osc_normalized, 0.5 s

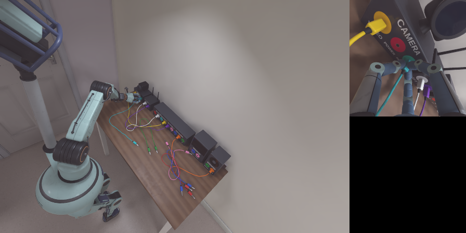R 635 394 856, 89 -5 -46, 18 -87 45, 8, tips 0 -14 145, 6 4 142, -12 8 146. Base. Camera -31 -554 1889, 56 41 -72, 72 -67 18

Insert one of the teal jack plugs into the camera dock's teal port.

[-0.008, 0.000, 0.004, 0.000, 0.000, 0.000, 0.75, 0.000, -0.093, 0.031, 0.081, 0.043, 0.041, -0.100, 0.066, 0.049, 0.000, 0.000, 0.000]
